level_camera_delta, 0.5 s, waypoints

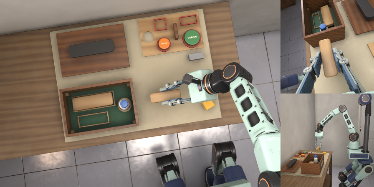R 104 1246 91, -64 76 -13, -16 4 99, 33. Base. Camera 1406, 1 100 8, 100 -1 0

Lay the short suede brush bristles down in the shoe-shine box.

R313481450496499500467 B500500500
